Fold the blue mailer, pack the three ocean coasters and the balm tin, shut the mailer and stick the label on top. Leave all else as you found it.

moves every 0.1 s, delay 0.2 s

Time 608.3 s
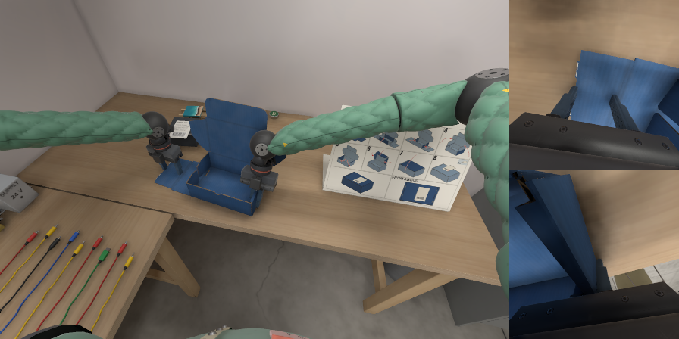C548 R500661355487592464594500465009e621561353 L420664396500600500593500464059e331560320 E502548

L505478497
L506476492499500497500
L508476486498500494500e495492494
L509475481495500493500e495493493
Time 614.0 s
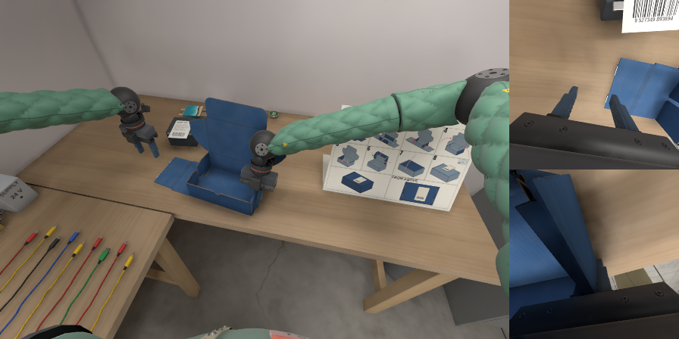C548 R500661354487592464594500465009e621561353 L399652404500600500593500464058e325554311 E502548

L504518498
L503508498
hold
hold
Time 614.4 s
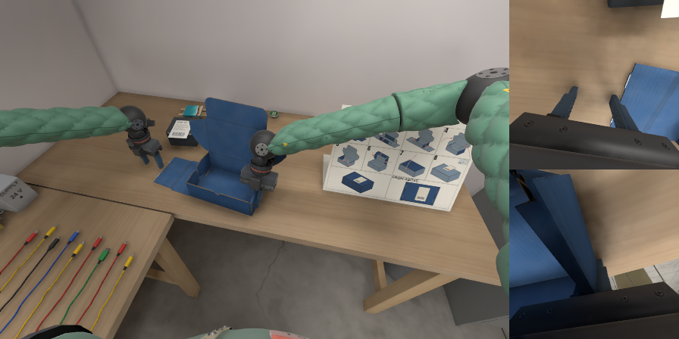C548 R499661354487592464593500465009e621561353 L400664404500600500593500464058e326558313 E502548

L501501499
hold
hold
L505500497
L509499495
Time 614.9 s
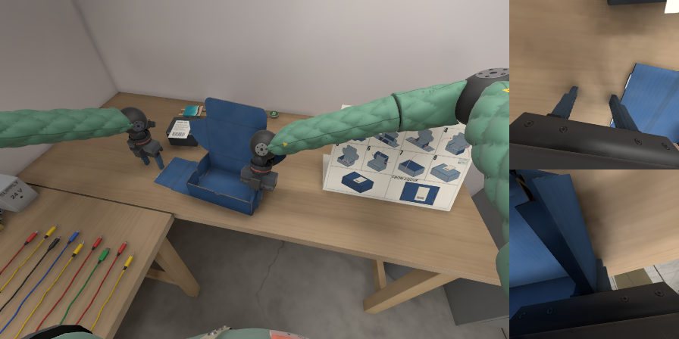C548 R499661355487592464594500465009e621561353 L400664404500600500593500464058e326559314 E502548

L510499495500500500503
L509498496
L506495497500500500503
L506491497500500500503
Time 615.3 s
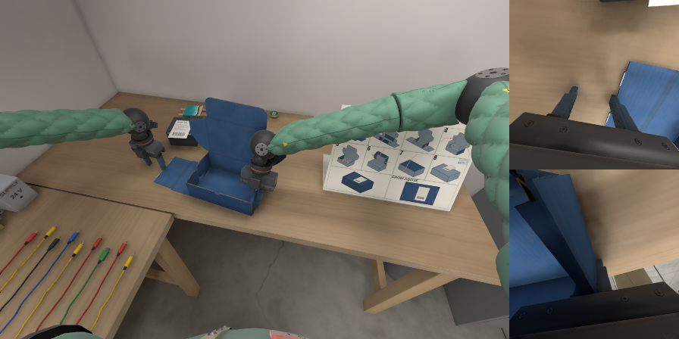C548 R500661354487592464594500465009e621561353 L402664403500600500593500464057e327559314 E502548

L507487497e503494505
L509484497e503493505
L511481496
L513479495
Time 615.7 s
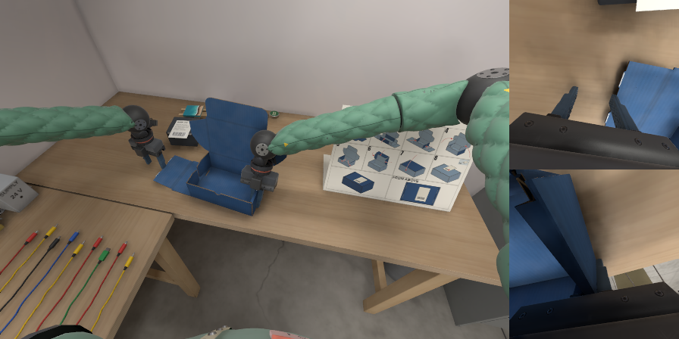C548 R500661354487592464594500465009e622561352 L403661402499600501594501465057e327557314 E502548

L517480494
L519483493
L515491495
L508499497
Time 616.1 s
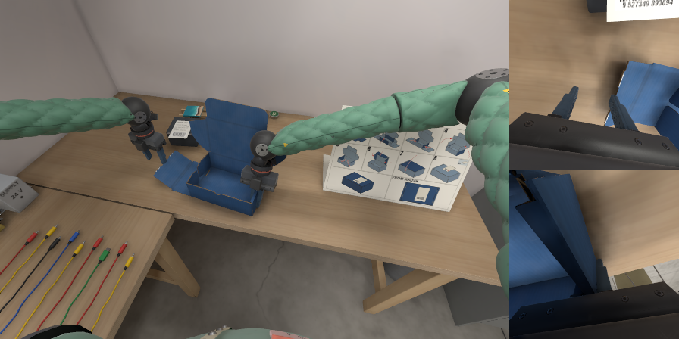C548 R500661354487592464594500465009e622561353 L408652401499600501593501464057e327554314 E502548

hold
hold
hold
L511496496
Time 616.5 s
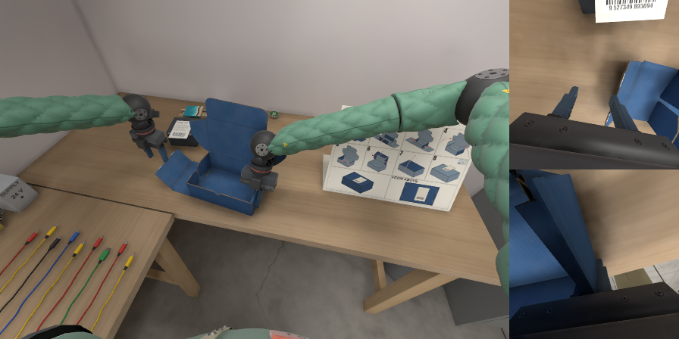C548 R500661355487592464594500465009e621561353 L409651400500600500593500464057e326554314 E502548

L519491493
L524491491
L524493491
L524496490e510497515
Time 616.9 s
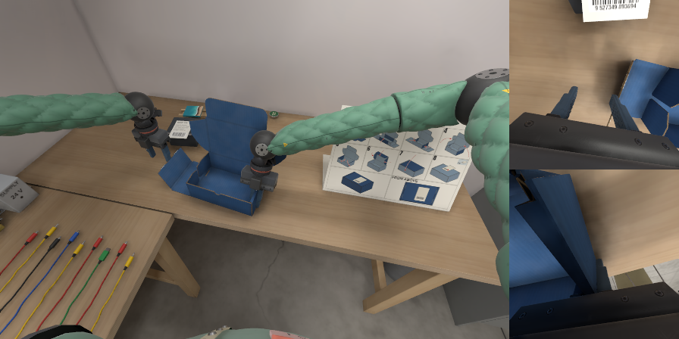C548 R500661354487592464594500465009e621561353 L414648399500600500593500464059e327553315 E502548

L524499490e511498515
L522504491
L520507492
L516510494
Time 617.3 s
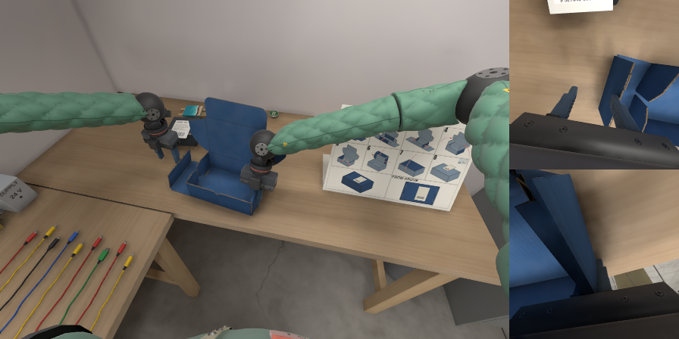C548 R499661354487592464594500465009e621561353 L424648394500600500593500465060e330552320 E502548

L512511495
L508507496
hold
hold
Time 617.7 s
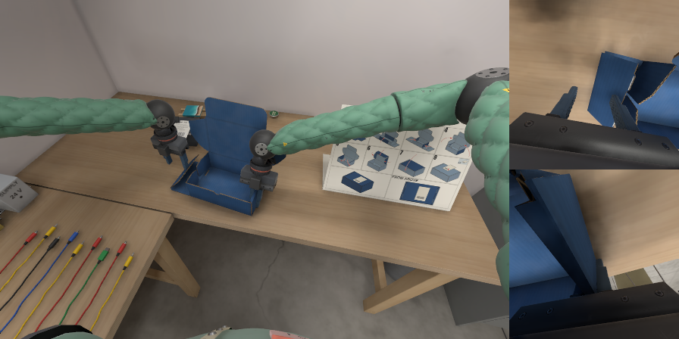C548 R499661354487592464594500465009e621561353 L429652392500600500593500464060e332554322 E502548

hold
L487500504
L474502509
L470507510
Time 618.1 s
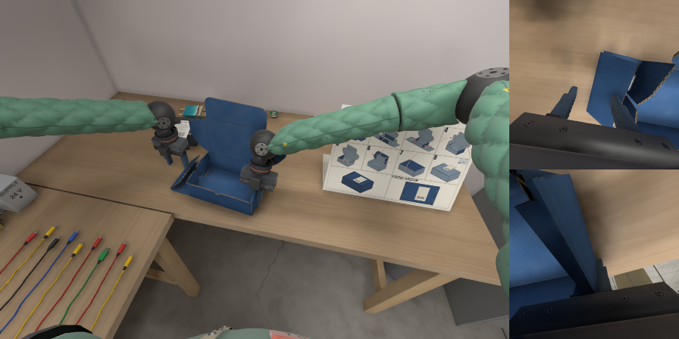C548 R499661354487592464594500465009e621561353 L427652393500600500593500464060e331554321 E502548

L473513509e497503496
L481518507
L490519504
L496517501
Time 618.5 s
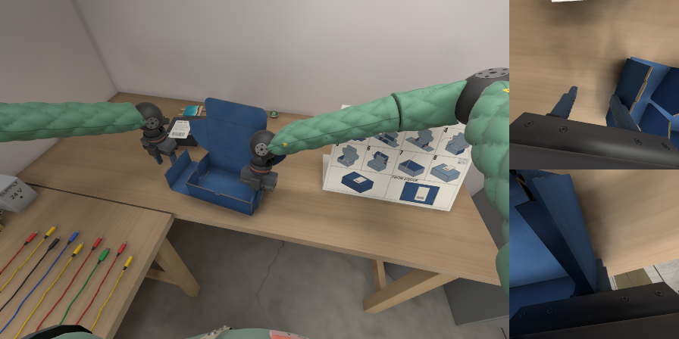C548 R499661354487592464594500465009e621561353 L417657397500600500593500464060e329556318 E502548

L501512499
L502507499
L502502499
hold
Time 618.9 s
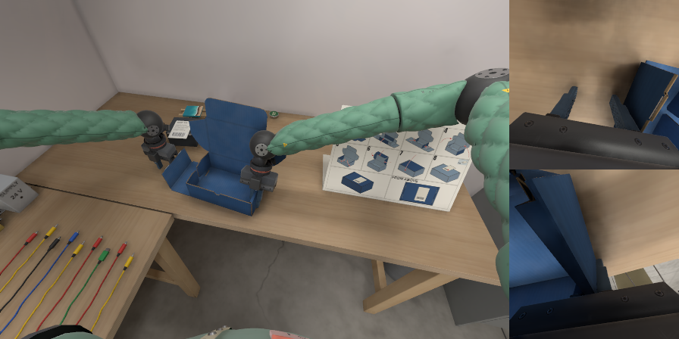C548 R499661354487592464594500465009e621561353 L415664398500600500593500464060e330559318 E502548

L501499499
hold
hold
L501499499500500500472
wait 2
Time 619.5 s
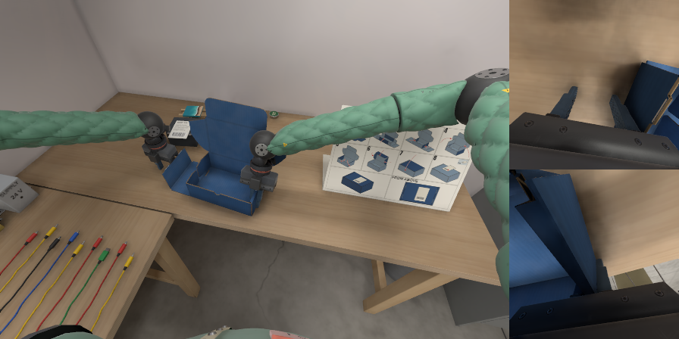C548 R499661354487592464594500465009e621561353 L415665398500600500593500464060e330559318 E502548

hold
L507499497
L518499493
L521499492
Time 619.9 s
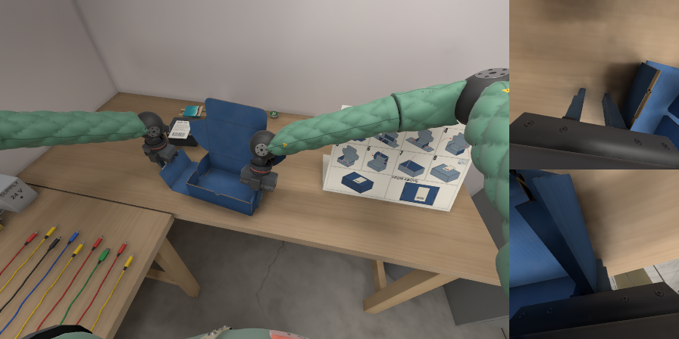C548 R499661354487592464594500465009e621561353 L415665398500600500593500464032e330559319 E502548

L515499494
L509499496e507500509
L506499497
L505496497
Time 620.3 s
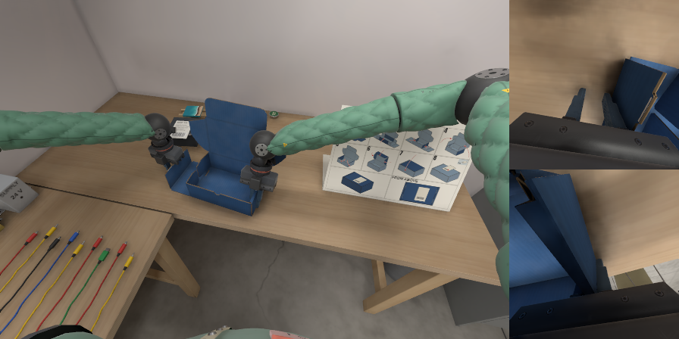C548 R499661354487592464594500465009e621561353 L422665395500600500593500464031e332559321 E502548

L504491497
L505486497
L507480497
L510476495499501498500
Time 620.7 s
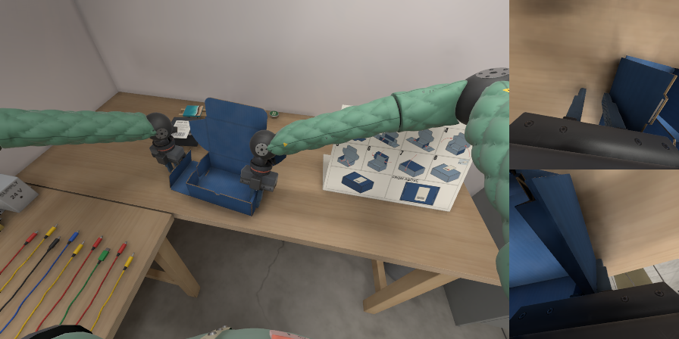C548 R500661354487592464594500465009e621561353 L423663395500600500594500465030e332559321 E502548

L512476492498501494500
L515478486496500490500
L517482480492500486500e494500492
L514487481492500488500
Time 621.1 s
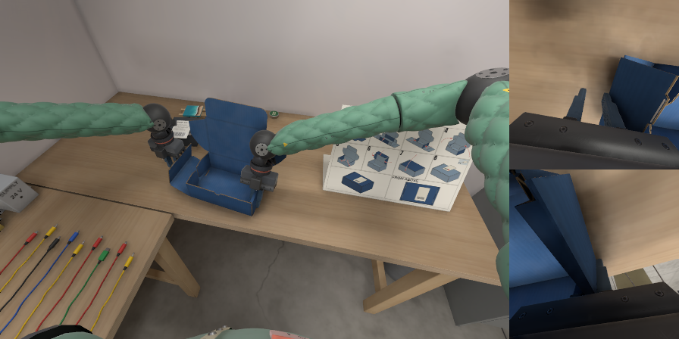C548 R500661354487592464594500465009e621561353 L426654393503600499593497464030e331556320 E502548

L508494490495500493500
L503498497
hold
hold
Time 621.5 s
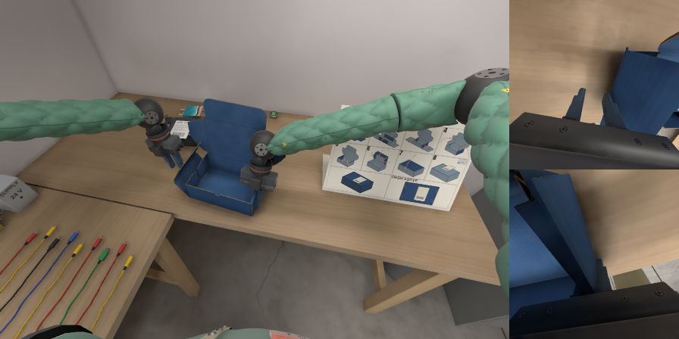C548 R500661354488592463594499466009e621561353 L430649387518598490592480466031e328556316 E502548

L505498493497500495500
L508496487493500490500
L509496484492500489500
L510495485492499489500
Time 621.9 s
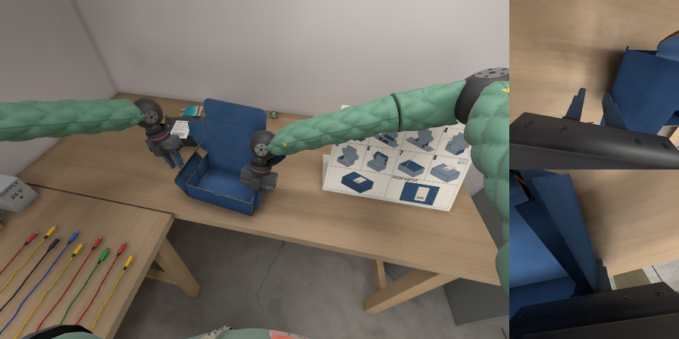C548 R499661354487592464594499466009e620561353 L431648386523596487591474467031e326557314 E502548

L510496487493499490500
L510497488493499491500
L510498489493499492500
L509497489494500493500
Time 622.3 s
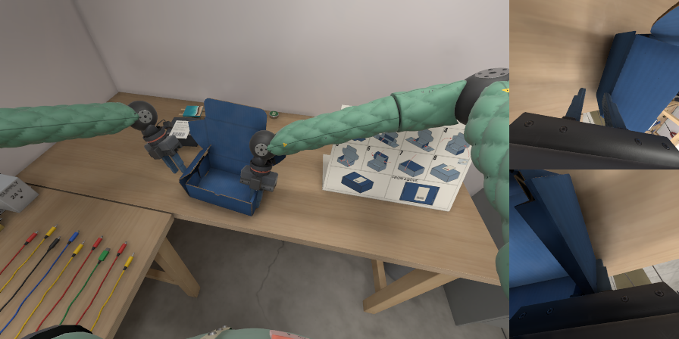C548 R499661354487592464594499466009e621561353 L435647380538590477586456472031e325560312 E502548

L509495490495500497500
L510495491495500500500
L515497491494500501500e511498517
L519499491494500503500e515498522
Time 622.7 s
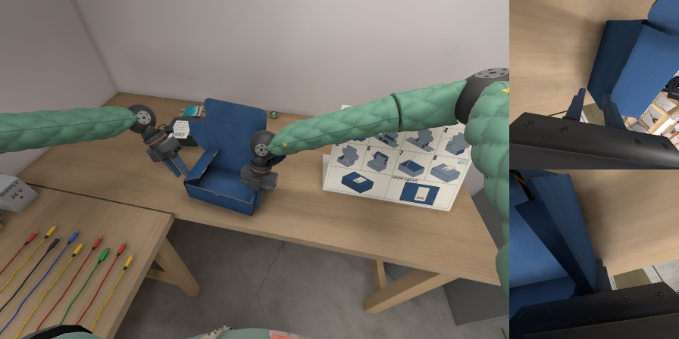C548 R500661354487592464594500465009e621561353 L439646376544584469582448477031e325562312 E502548

L521500491496502509500
L520502492497504514500
L517506493499505514500
L510510495500505514500
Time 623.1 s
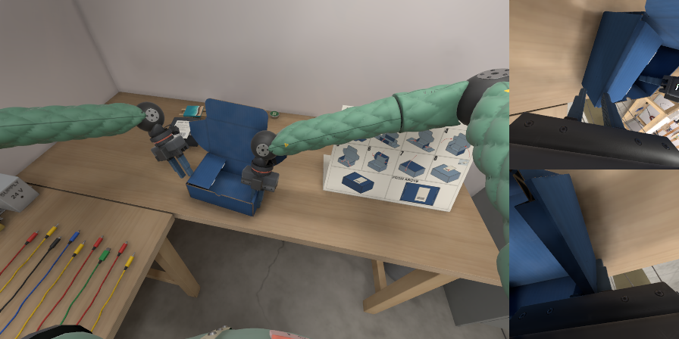C548 R501661354488592463594499466009e622561353 L444645374536586463587455480029e332559321 E502548

L502506499500504513500
L500505500500504513500
L500507499500504513500
L501508499499504513500
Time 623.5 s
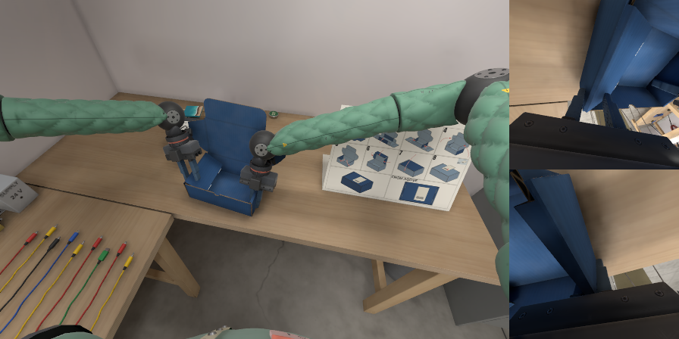C548 R499661354487592464594500465009e620561353 L447648372518590461592471475032e337557328 E502548

L502508499499504512500e524495524
L501507499500505511492
L499508500500504511500
L497511501499504510490
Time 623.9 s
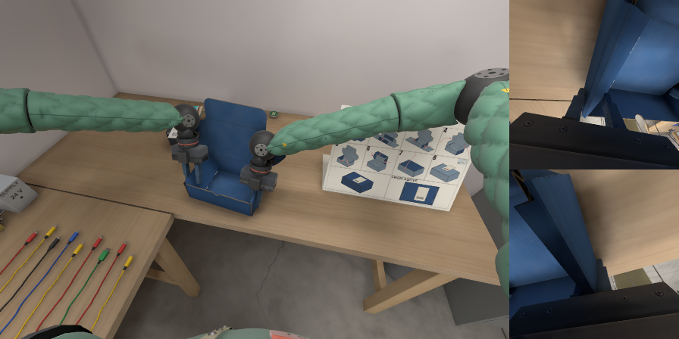C548 R499661354487592464594499465009e620561353 L447651372498591460594488469032e345555337 E502548

L496512501499502506490
L496509501500501501491
L496506500
hold
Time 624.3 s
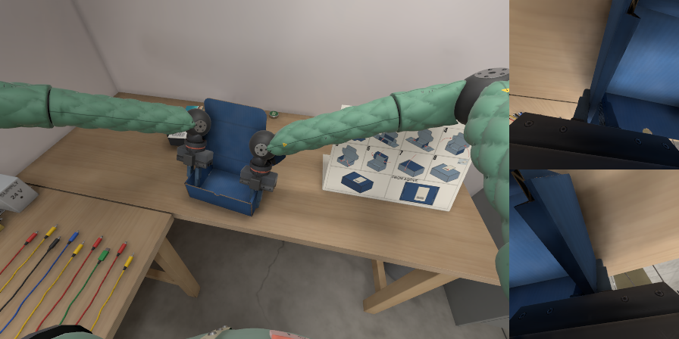C548 R499661354487592464594499465009e620561353 L445656373484590459593501464011e351555342 E502548

hold
hold
hold
L500509499500500500497
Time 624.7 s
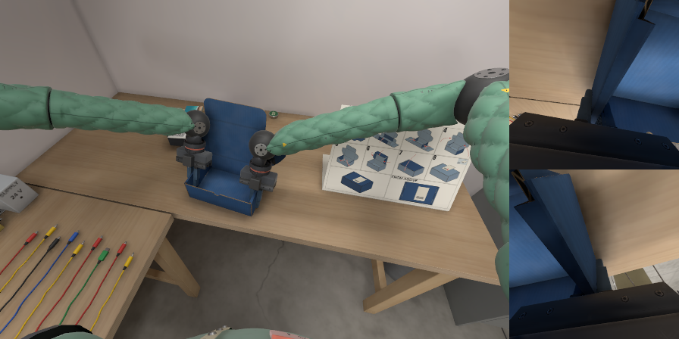C548 R499661354487592463594499465009e620561353 L445656373484590459593500464009e351555342 E502548

L500515499
L500516499
L500516499
L500517498
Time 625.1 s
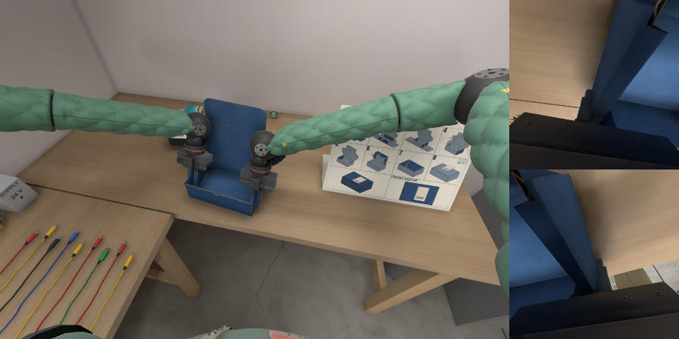C548 R499661354487592463594500465009e620561353 L445659373484590459594500465009e352557343 E502548

L500518497498501501504
L499517496
L499518495
L499518494493500502500
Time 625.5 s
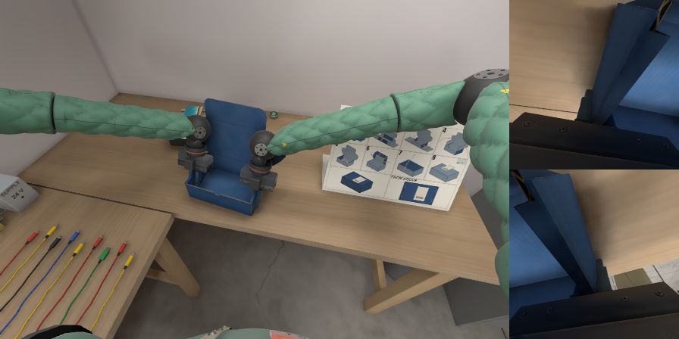C548 R499661355487592463594500465009e620561354 L445661375486592464593500464010e351558343 E502548

hold
L498511493e511506509
L498506493
L498505493
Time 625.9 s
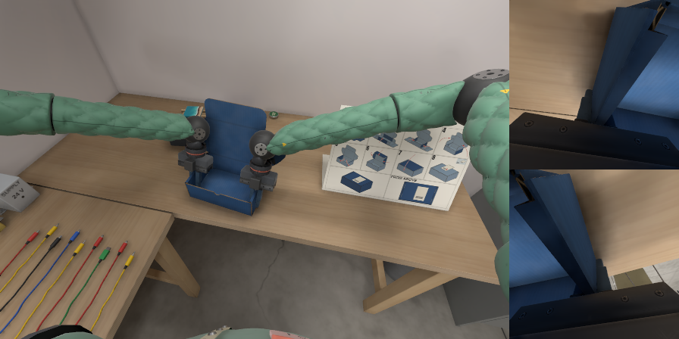C548 R499661356487592463594500465009e620562355 L445662376487593466593500464009e351558343 E502548

hold
hold
R500509495493500503526 L499505494492500503525
hold
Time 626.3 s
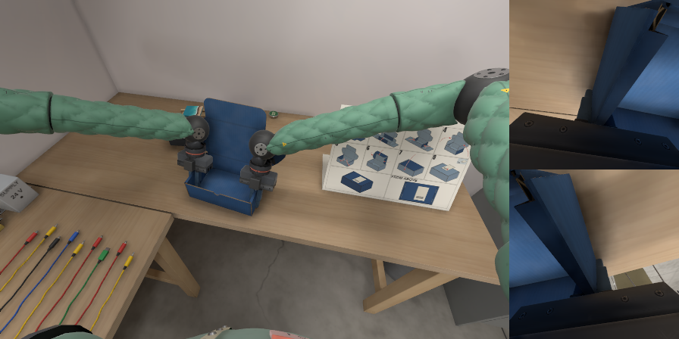C548 R499661355487592464594499465009e620561354 L445661375487593466593500464009e351557342 E502548

L499506494
hold
hold
hold
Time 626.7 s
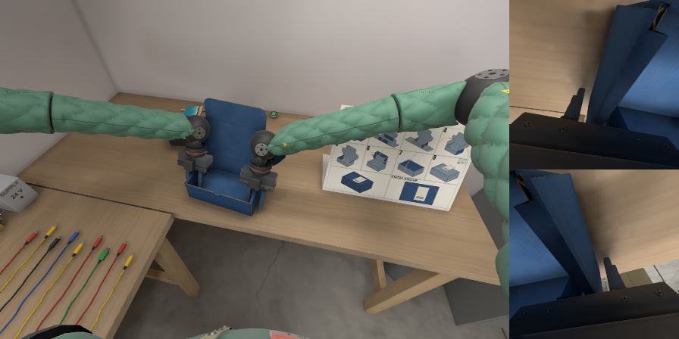C548 R499661355486592464594500465035e621561353 L445661375486592464593500465034e351557342 E502548

R501502495495500501504 L499499495495501502505
R500487494496500500500 L499483496498501501500
R500468495500500499511 L500463498503500499507e492482494
R501451498508501497500 L502446500510500497500e485473487
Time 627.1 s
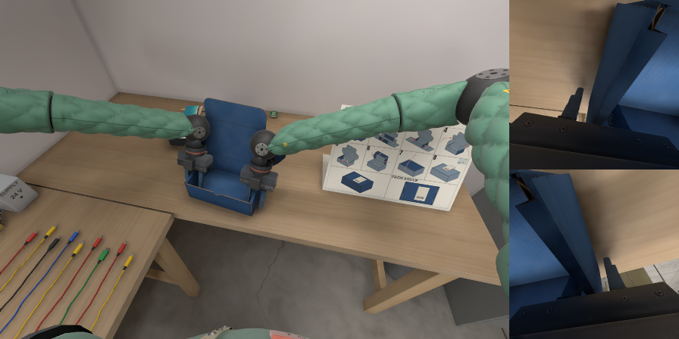C548 R499660354486592463594500465039e621561352 L445660373486592463593500464039e351557341 E502548

R507445498513501496494 L496443505513500496515e480475481
R515445499514500497500e511455492 L483449514512499496500e480481478
R525449500512500498473e523461484 L470457523508497497517e478486476
R535456500509500501500e536471475 L461466529504497499500e483490479
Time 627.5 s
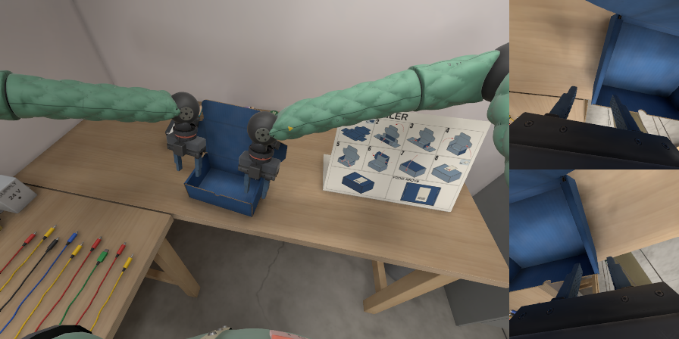C548 R501639352490597476593501464046e623546351 L443638375491597478593501464061e343546333 E502548

R543463505508501503488 L457472534503497500517e485494482
R546470514509501503500 L459474535502496500500e490494487
R545480524509500503494 L466478541503496500511e499495498
R542491532509500503500 L477485550504496500500e510497512
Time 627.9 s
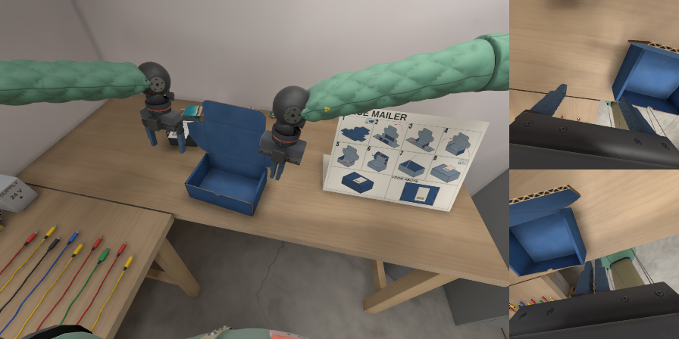C548 R517622355488599491593508464006e639531339 L426624389494599484595501469096e334541322 E502548

R535498536508501502500 L492495556503495500503e523499528
R526503531506501501500 L508505559503496500500
R516504520503500501500 L520512558503496500500
R507502508 L526516555503496500500e544512545
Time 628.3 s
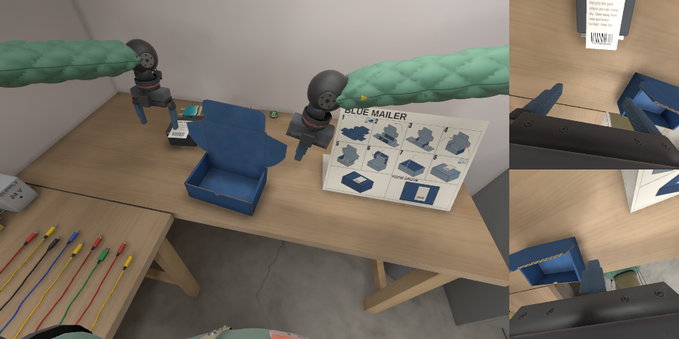C548 R533618370484599504592516464000e656531324 L419620415496599488597501476110e338539329 E502548

L528516552504497500500e547512544
L528516552504497500500e550512542
L528517551504497499500e553515541
L529517552504497499500
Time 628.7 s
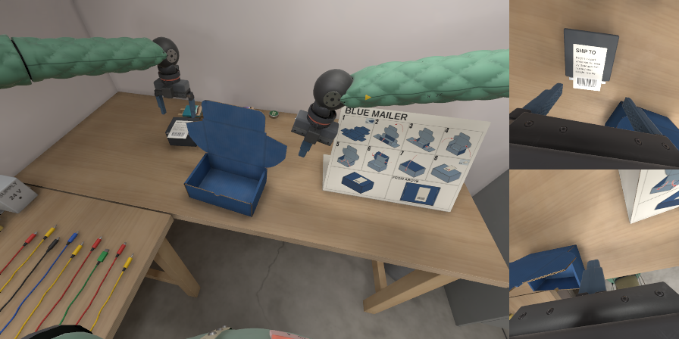C548 R535619372484599505592517465000e657532322 L430627439497600491598501482110e356543344 E502548

L528517552503497500500
L528517553503496500500
L529517553504496500500e570525533
L528517551504497500500e576525530
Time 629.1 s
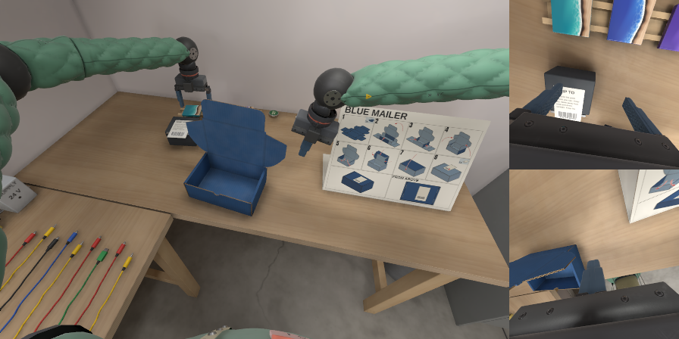C548 R535618372484599505592517465000e657531322 L440633460499600494599500486110e372547355 E502548

L526515547504497500500e580528527
L522513539503498500500e579531521
L515508527503498500500e567525515
L510506515
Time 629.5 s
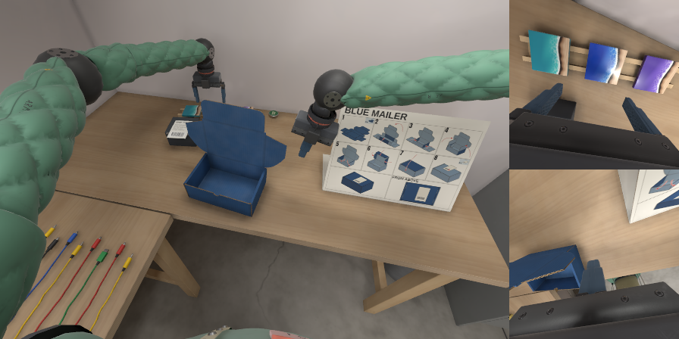C549 R535619371484599505592517465000e657531322 L451641481500600498600500491110e399556366 E502548

L505503508
hold
hold
hold
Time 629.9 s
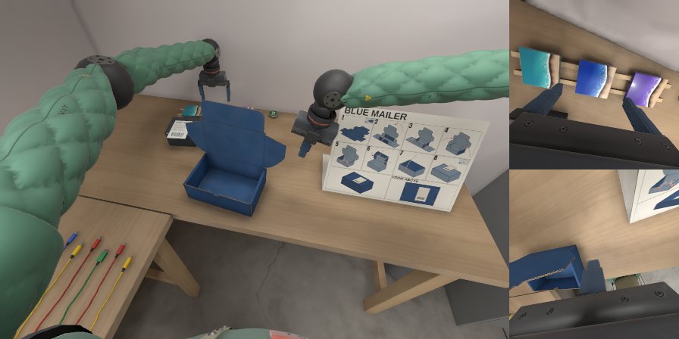C549 R535619371484599505592517465000e656531322 L455643489500600500600500492110e414561369 E502548

hold
hold
hold
hold
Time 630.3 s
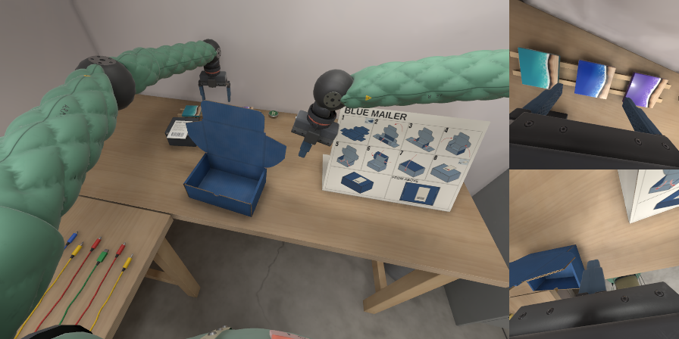C549 R535619371484599505592517465000e657531322 L455643489500600500600500492110e414561370 E502548

R498498498
hold
hold
hold
L500511499500499500500
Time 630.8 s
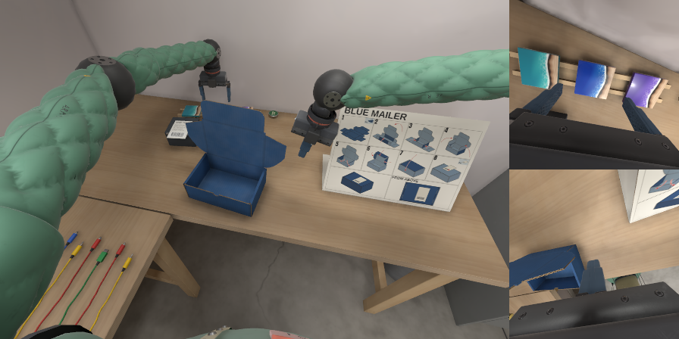C549 R535619371484599505592517465000e656531322 L455643489500600500600500492110e414561369 E502548

L500523500500498500500
L500530499
L499527499501499500500
L499524497
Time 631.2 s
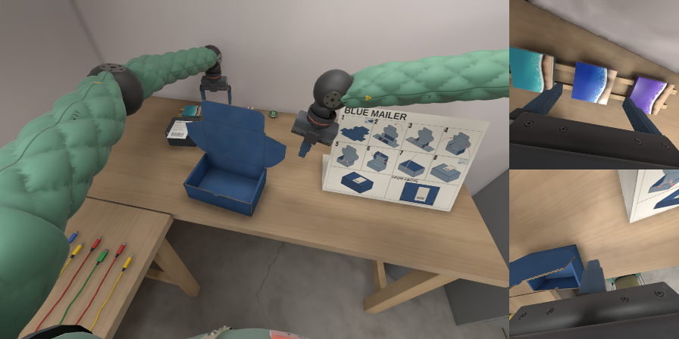C548 R535619371484599505592517465000e656531322 L456652490500600500600500494110e420567370 E502548

L498517496501499500460
L499508495500500500460
L499500496500500500460
L500497496501500500460
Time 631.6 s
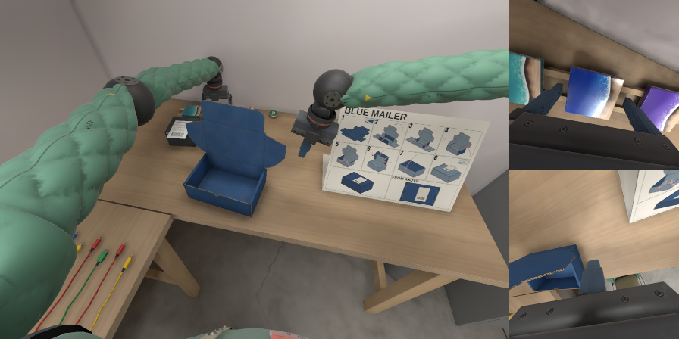C549 R535619371484599505592517465000e656531322 L455661490500600500600500495109e423573369 E502548

L498498495501500500490
L498498495500500500490
L499495496500500500490
L499483496
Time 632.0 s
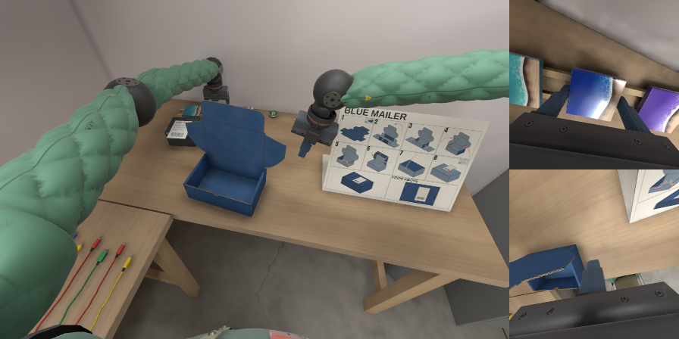C548 R535619371484599505592517465000e656531322 L455661490500600500600500495085e423573369 E502548

L497469495
L493462488e488481500
L489463478500501500500e473477498
L483468466500502499500e456478492
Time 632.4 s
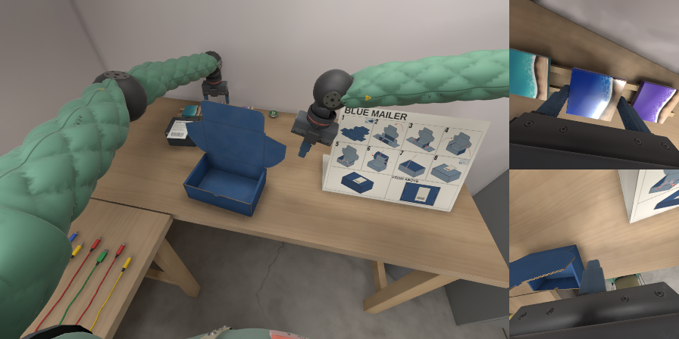C549 R534619371484599505592517465000e656531322 L455653489500600500600500495085e418569369 E502548

L478476456500503499500
L475480451499503499500
L475482450499503500500
Re497503504 L475482449499503500500e455488478
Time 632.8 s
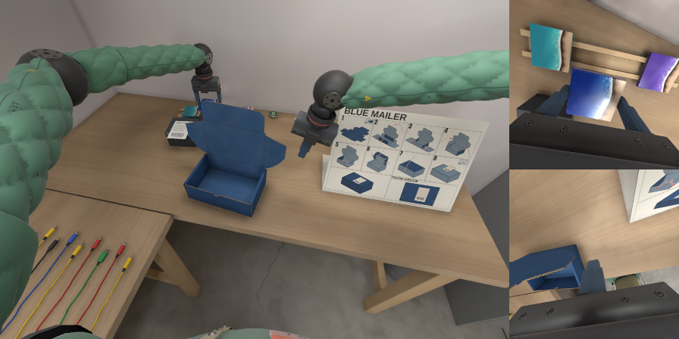C548 R535619371484599505592517465000e657532322 L446641471500600501600500491085e385554361 E502548

L475482449499503500500e458488477
L476480449499503500500e461490476
L476480449499503500500e462490473
L476482450499503500500e465493473
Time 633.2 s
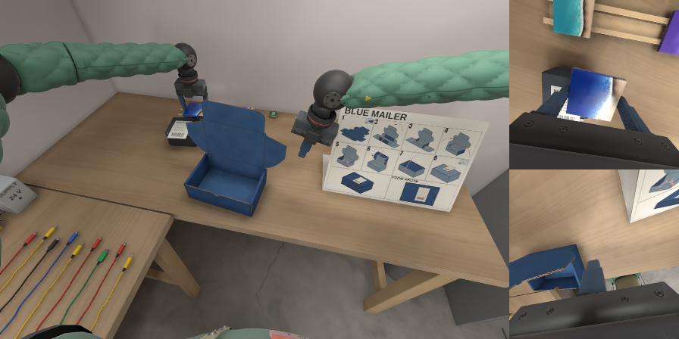C548 R535619371484599505592517465000e657531322 L436633449500600502599501487085e362546349 E502548

L476482450498503500500e466494471
L475480449499503500500e466494469
L477483450499503500500e469496469
L478481449499503500500e470498468
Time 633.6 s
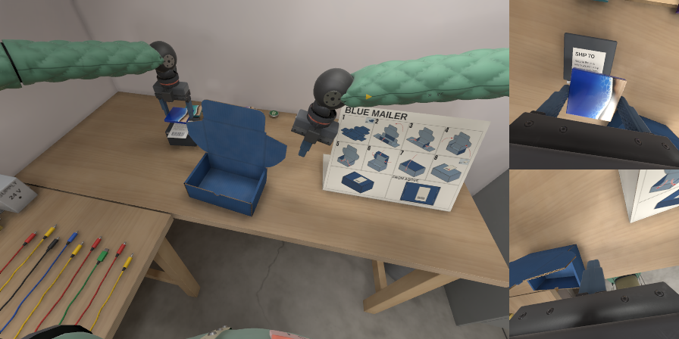C548 R535618372484599505592517465000e657531322 L426626431500600501599500483085e348541337 E502548

L481483448499503500500e473498468
L493487447499504500500
L509494446499505500500
L527501454499504500500
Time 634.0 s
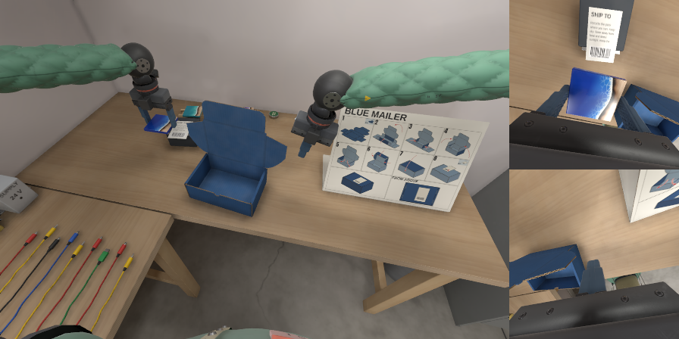C548 R535619372484599505592517465000e657531323 L418619409500600501598500478085e332539321 E502548

L541509465499504500500e510501515
L549514474499504500500e522501529
L552515479500503500500e526502533
L552516480500503500500
